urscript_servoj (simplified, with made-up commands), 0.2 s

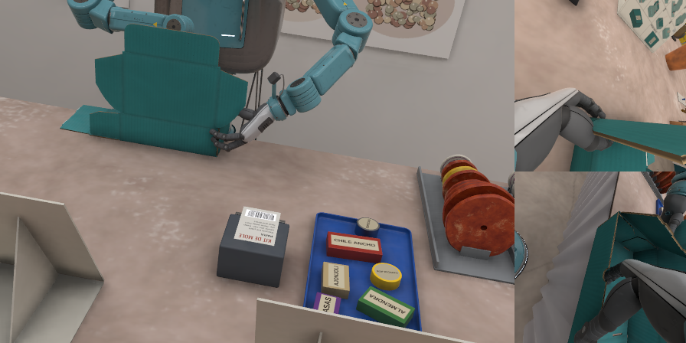R joints 63 20 -82 105 40 -86 18, 419 -51 39, 0 -46 -89, 52 76 -39, 96, tips 14 -11 123, 21 102 125, 4 106 125. L joints 68 38 -82 65 132 -46 45, 560 112 93, -27 -95 -16, -66 6 75, 39, tips 14 -27 125, 21 -74 126, 5 -88 125. Torso joints 297. Base. Camera 1910 323 747, -87 -6 -50, -14 98 12
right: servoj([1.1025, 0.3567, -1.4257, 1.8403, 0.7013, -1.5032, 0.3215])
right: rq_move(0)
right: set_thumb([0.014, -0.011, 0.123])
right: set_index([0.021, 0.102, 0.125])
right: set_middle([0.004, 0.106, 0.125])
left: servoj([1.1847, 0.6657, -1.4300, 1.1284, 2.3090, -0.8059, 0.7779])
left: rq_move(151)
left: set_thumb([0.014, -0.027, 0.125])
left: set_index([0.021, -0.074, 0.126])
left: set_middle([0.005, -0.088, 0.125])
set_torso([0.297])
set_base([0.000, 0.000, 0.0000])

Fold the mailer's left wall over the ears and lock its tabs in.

right: servoj([1.1016, 0.3462, -1.4393, 1.8104, 0.7258, -1.5170, 0.2984])
right: set_thumb([0.014, -0.012, 0.123])
right: set_index([0.027, 0.097, 0.126])
left: servoj([1.2323, 0.7600, -1.5765, 1.3831, 2.2146, -0.4800, 1.0136])
left: rq_move(237)
left: set_thumb([0.016, -0.039, 0.120])
left: set_index([0.021, -0.061, 0.122])
left: set_middle([0.004, -0.066, 0.123])
set_base([0.000, 0.000, -0.0003])
